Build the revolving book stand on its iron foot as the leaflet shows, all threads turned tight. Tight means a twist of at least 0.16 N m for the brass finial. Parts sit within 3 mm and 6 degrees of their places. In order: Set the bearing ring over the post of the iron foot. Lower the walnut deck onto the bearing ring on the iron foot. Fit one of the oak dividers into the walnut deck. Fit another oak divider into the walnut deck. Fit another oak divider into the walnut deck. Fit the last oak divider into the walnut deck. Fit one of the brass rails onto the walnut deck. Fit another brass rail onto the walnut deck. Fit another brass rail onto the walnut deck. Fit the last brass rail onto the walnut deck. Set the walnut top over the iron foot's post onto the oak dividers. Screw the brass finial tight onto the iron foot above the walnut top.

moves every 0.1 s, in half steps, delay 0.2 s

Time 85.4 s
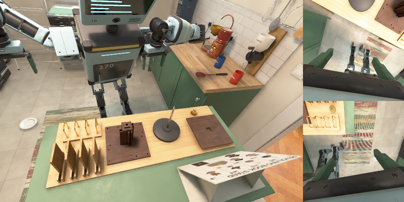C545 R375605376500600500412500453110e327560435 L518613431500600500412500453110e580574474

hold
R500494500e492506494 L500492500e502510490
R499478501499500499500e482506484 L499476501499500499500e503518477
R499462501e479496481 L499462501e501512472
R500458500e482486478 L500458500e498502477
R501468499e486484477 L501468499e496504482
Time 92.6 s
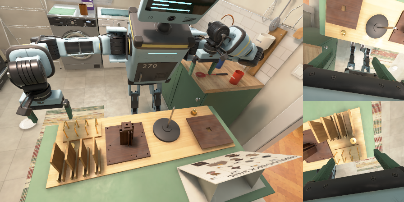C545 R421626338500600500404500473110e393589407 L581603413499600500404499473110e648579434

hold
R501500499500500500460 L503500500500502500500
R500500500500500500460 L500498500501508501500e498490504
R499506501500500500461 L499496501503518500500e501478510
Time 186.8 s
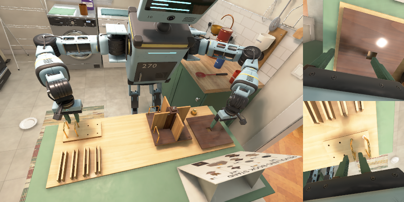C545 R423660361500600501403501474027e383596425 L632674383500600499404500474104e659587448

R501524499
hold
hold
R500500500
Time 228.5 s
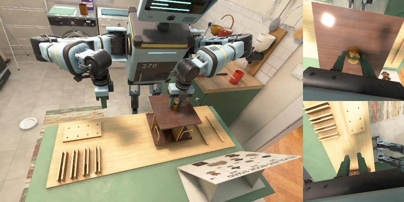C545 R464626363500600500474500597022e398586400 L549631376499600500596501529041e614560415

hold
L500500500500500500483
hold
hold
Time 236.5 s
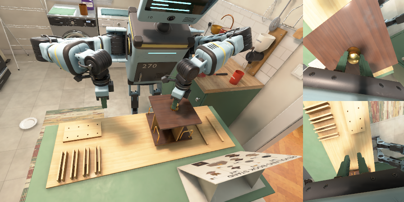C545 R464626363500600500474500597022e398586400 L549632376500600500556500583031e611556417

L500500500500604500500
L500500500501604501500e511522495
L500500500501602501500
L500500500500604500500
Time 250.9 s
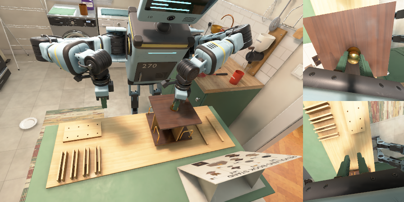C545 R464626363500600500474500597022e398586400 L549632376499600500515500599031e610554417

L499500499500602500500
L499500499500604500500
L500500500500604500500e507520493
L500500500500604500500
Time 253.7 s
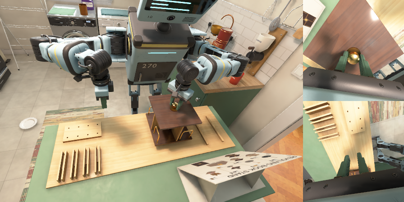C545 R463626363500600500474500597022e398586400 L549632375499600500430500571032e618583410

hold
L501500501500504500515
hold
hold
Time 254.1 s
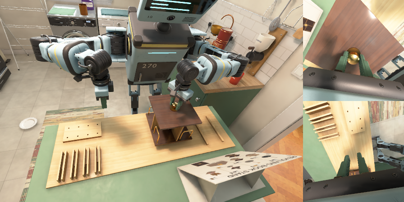C545 R463626363500600500474500597022e398586400 L549632375499600500433500574031e618583410

hold
L500486500
L503460500e494470503
L518448505500496500500
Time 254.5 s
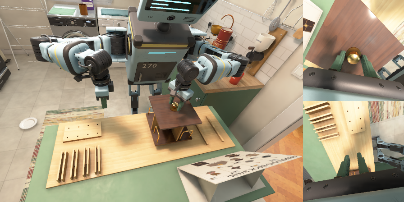C545 R464626363500600500474500597022e398586400 L549632376499600500434500575046e618583410

L546456514500488500500
L574472520500480500500
L594482523501476499500
L600490526501476499500
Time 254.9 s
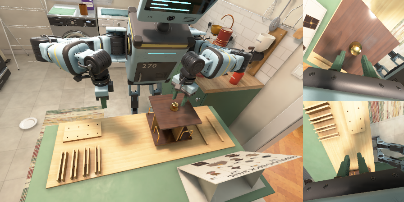C545 R463626363500600500474500597022e398586400 L554623377499600499431500572046e622578413

L600492526500476500500
L601494528500474500500e572498567
L601494528501474499500
L577494520501480499500
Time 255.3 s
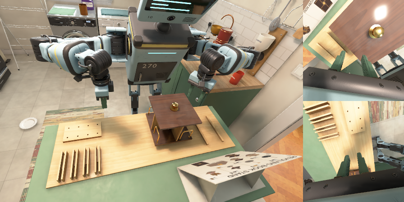C545 R464626363500600500474500597022e398586400 L575620382499600499419500559046e639578424

L537498509
L507498502500498500500
hold
hold
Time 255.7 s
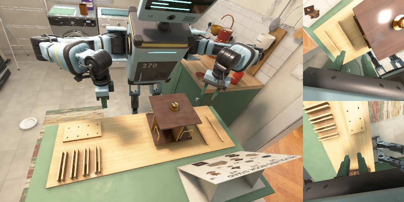C545 R464626363500600500474500597022e398585400 L591619387499600500412500547046e649579435

hold
hold
hold
hold
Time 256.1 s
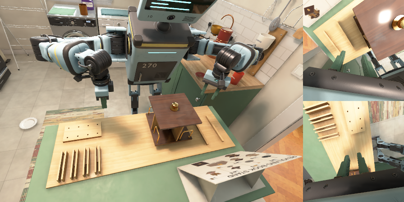C545 R464626363500600500474500597022e398585400 L591619387499600499412500547046e649579435

hold
hold
hold
hold
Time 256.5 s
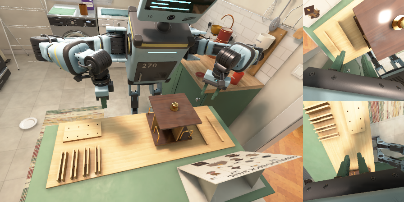C545 R464626363500600500474500597022e398585400 L591619387499600499412500547046e649579435

hold
hold
hold
hold
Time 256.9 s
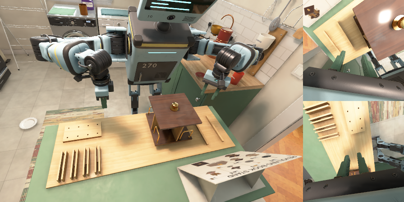C545 R464626363500600500474500597022e398585400 L591619387499600499412500547046e649579435

done
